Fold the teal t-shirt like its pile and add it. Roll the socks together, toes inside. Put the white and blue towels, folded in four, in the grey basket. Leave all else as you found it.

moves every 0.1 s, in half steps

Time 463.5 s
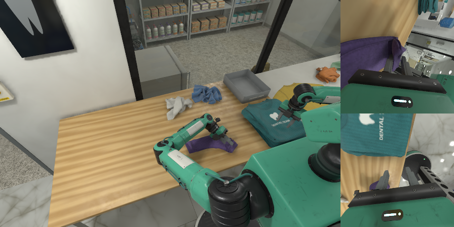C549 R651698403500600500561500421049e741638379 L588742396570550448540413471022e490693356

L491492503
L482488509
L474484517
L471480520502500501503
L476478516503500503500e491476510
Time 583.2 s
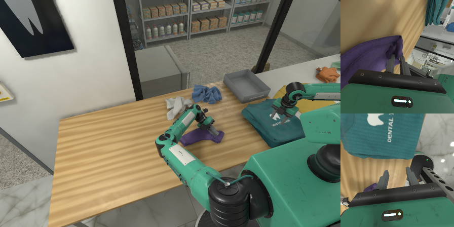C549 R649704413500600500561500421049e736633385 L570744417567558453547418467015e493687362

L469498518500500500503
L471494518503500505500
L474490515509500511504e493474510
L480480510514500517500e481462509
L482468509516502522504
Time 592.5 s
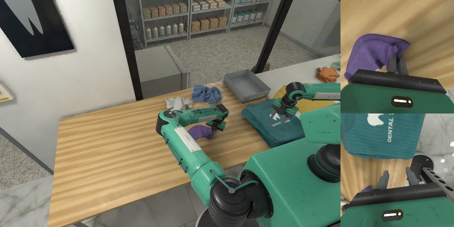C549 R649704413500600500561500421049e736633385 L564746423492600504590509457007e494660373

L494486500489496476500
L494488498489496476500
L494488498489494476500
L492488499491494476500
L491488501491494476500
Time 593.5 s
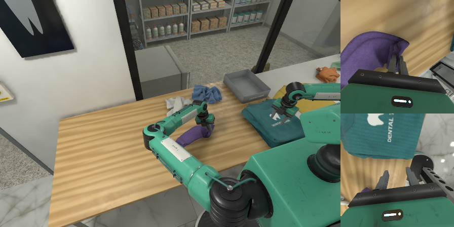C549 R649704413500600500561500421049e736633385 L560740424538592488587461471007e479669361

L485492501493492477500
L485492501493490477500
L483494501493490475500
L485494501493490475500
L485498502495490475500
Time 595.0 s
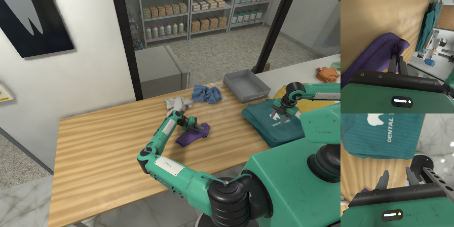C549 R649704413500600500561500421049e736633385 L549743427585553494553415496007e474689345

hold
hold
hold
hold
L501498496
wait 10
L501498498
hold
hold
hold
hold
hold
hold
hold
hold
hold
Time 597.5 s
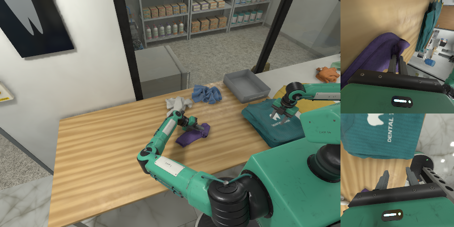C549 R649704413500600500561500421049e736633385 L550743427585553494553415496007e474690345

L492498498498492499500
L487498496498484499500
L482498496500482500500
L482496496500482500500
L482498496500482500500
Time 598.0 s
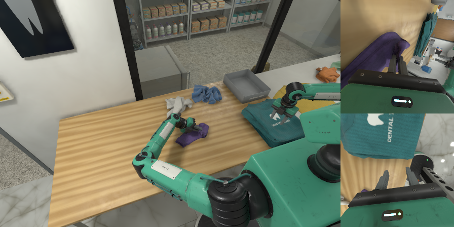C549 R648704413500600500561500421049e736633385 L546743427585553504553415503007e469690339

L485498495500482500505
L490496497
L497492497501496498507
L501492498
L499494497
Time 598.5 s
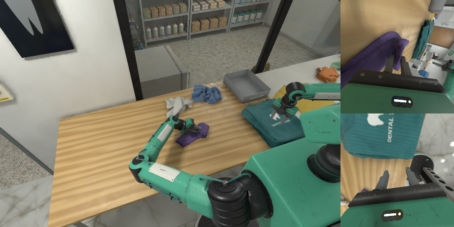C549 R648704413500600500561500421049e736633385 L544742426584552511552415508019e466690335

L490494497
L478494495
L468492494
L464490493501500503500e487486494
L468486494500500506500e484478497
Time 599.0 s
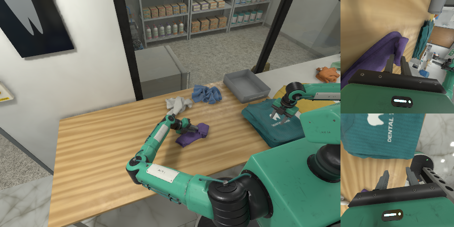C549 R648704413500600500561500421049e736633385 L537740425584554512553416508019e464688333

L477482495498500512503
L485476495498500520500
L489472496498500527500
L492472498495502528500
L492474498495502530505
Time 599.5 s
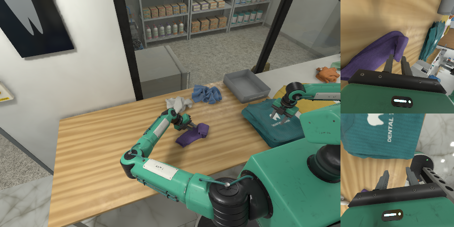C549 R648703413500600500561500421049e736633385 L534734425570571509570429510027e459677335

L496478499497506530500
L501484498499510529504
L506484500500512527500
L510486503500512527503e518464541
L513486504500512527500e522460545
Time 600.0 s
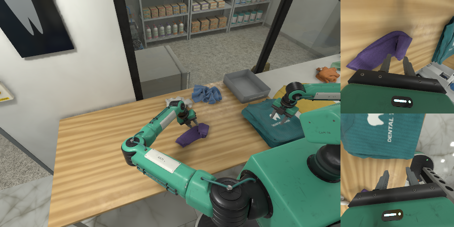C549 R648703413500600500561500421049e736633385 L535730426549587503587451503034e461666343

L517488505498512527503
L517490505498512527500
L517492505500512527504
L518496504500510527500
L520498504501508530500
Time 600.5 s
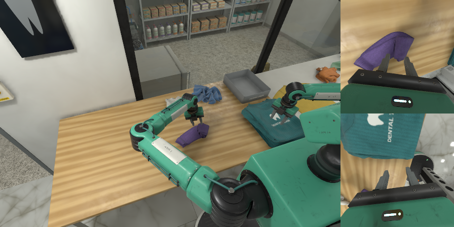C549 R649704413500600500561500421049e736633385 L539728428528596498596472495041e469658355

L522500503501504530500
L523502499501500530505
L527504496504500528500
L529504494504500528500
L528506492502500526500e551484539
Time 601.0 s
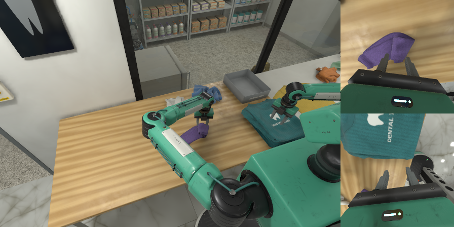C549 R649704413500600500561500421049e736633385 L547729428498600500600502493046e480652366

L526504491502500521503e546486533
L519504493501500517500e536494524
L512502495501500511500e526496517
L506500495501500504500
hold
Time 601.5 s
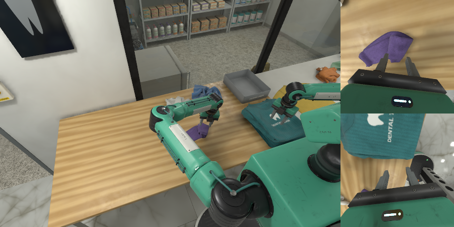C549 R649704413500600500561500421049e736633385 L551730427486599501599514493049e488650371

hold
hold
L503500499501504504500
L507504498500506506500
L509506499501510511500
L509510499502514513500
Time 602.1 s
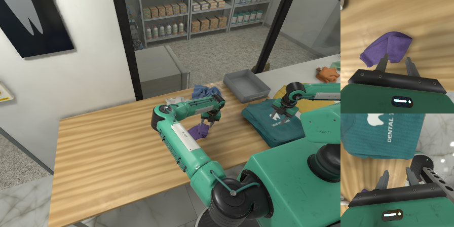C549 R649704413500600500561500421049e736633385 L552731427482598502598519489049e491649373

L511514499505516516500
L511518499504518520500
L506520500504518520500
L502522501503516516500
L498528499
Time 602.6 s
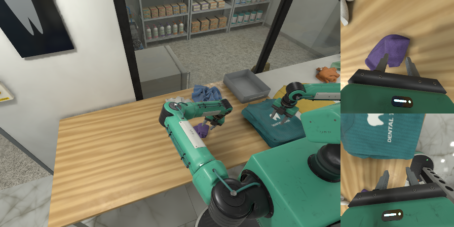C549 R649704413500600500561500421049e736633385 L554737428466594509590535474049e500650377

L497532497
L494532498
L494528498
L497522497e508510502
L498514499
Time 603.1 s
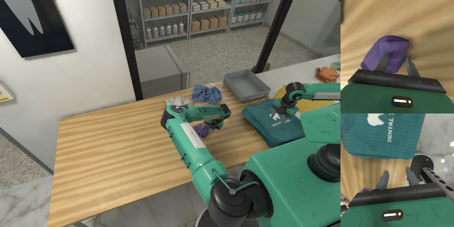C549 R649704413500600500561500421049e736633385 L553745428466593509590535474049e501655377

L498506499
hold
hold
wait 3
L499500497
L497502497
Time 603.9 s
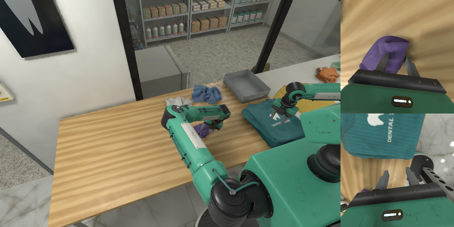C549 R649704413500600500561500421049e736633385 L553746428466593510590535474049e501655377

L496504499
L496504499
hold
L499502497
L496504499
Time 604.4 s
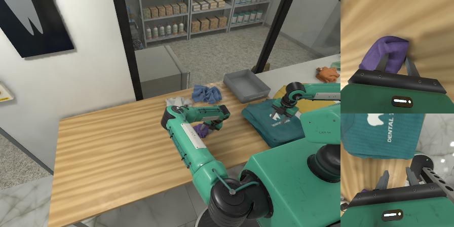C549 R649704413500600500561500421049e736633385 L553747428466593510590536474049e501656377

L496504499
hold
hold
hold
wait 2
L496504499501500503494
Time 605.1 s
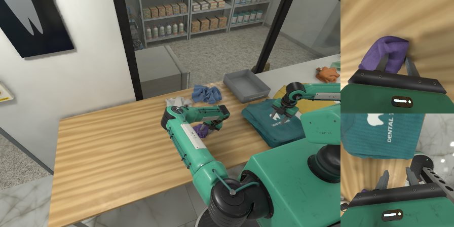C549 R649704413500600500561500421049e736633385 L553747428466594510590535474049e501656377

L494504500
L494502500500500500494
L492500499
L494498498500500500494
L494500500
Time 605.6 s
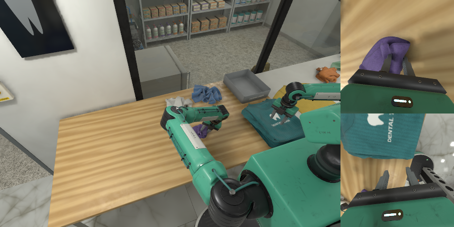C549 R649704413500600500561500421049e736633385 L551748429466593510590535474031e501656377

L494500500502500501495
L494500498
L494500498500500500494
L494500500
L494500500500500500494
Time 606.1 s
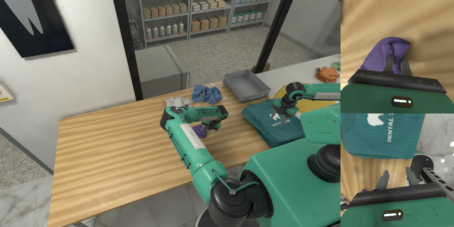C549 R649704413500600500561500421049e736633385 L550748429465593510589536474016e500656377

L492500499
L492500499500500500494
hold
L494502500500500500493
L494502500501500498493
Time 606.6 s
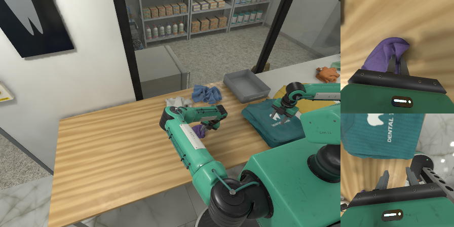C549 R649704413500600500561500421049e736633385 L549748429465593510589536473010e499656376

L494500498501500498495
L492500498500500500495
L494502500500500500495
hold
L499500497
hold
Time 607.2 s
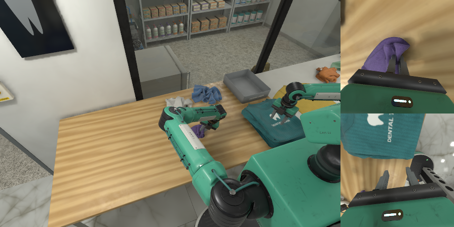C549 R649704413500600500561500421049e736633385 L548748430466593510590536474010e498656376

hold
L499500497499498496500
L499496497499498491500
L498494499498496487500
L496494499497494482500
L496490499496494478500
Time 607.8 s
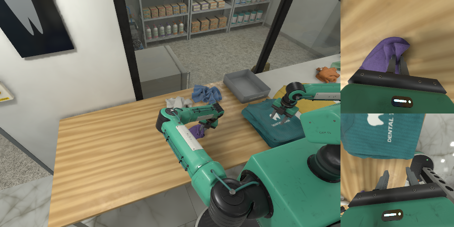C549 R649704413500600500561500421049e736633385 L548747430474596507593527476010e494657374

L496488499495494475500
L496486499494492473500
L494486498494492473500
L492488498496492473500
L493488496496492473500
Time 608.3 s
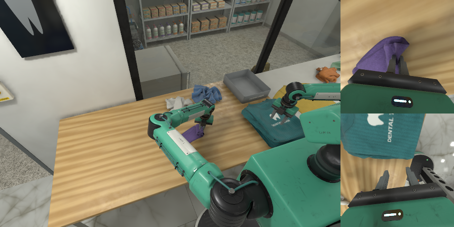C549 R649704413500600500561500421049e736633385 L547744430495600502598505481009e484659368

L495488494494492471500e470512476
L493488496494492471500
L491488495496490473500
L492488493497488476500
L490488493499486477500
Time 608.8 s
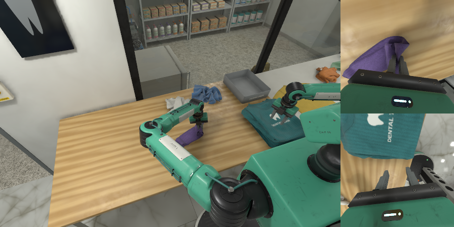C549 R649704413500600500561500421049e736633385 L545741429523597498597477490009e476663360

L488490492501484477500
L485488493501482477500
L483488495501482477500
L483490493501482477500
L482490492502482475500
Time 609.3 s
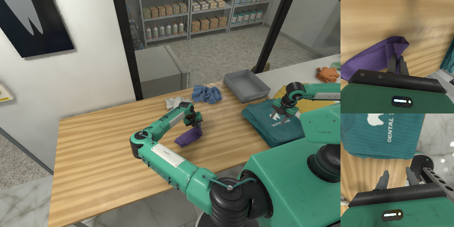C549 R649704413500600500561500421049e736633385 L541739428543590504590457505009e467667350

L481490494502484475500
L481490494501484477500
L483492495503482478500e478514464
L483496495505482478500
L483498495507482479500
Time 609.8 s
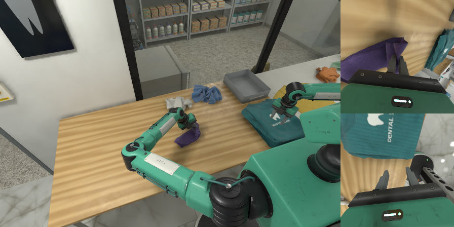C549 R648704413500600500561500421049e736633385 L536737427560579514577439517009e460672339

L483502493507482479500
L483504493507482479500
L483506493509482480500
L483508493509482480500
L483510493509482480500
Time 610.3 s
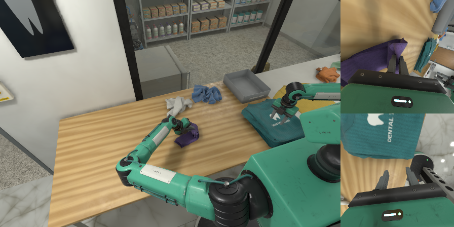C549 R648704413500600500561500421049e736633385 L533738425569566529562425524009e456679327

L483512493506484481500
L487510494505486485500
L489508494504488489500
L493504496505492491500
hold
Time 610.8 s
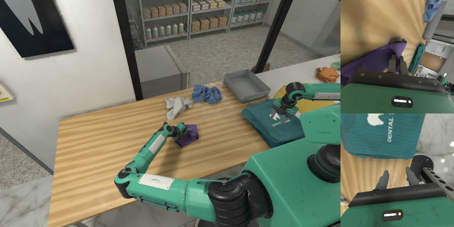C549 R648704413500600500561500421049e736633385 L529741424573554542547416526009e455686318

L499498497501498498500
L501500498
hold
hold
hold
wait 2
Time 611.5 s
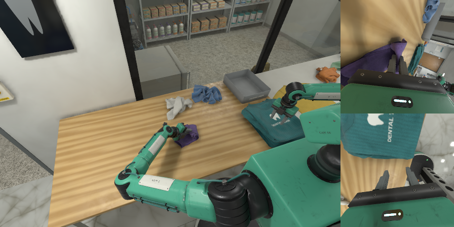C549 R648704413500600500561500421049e736633385 L529742424573553542546415527009e455686318

L501498492501496498500
L499498485501494498500
L497498482500492500500
L499496485500490500500
L499496485500492500500
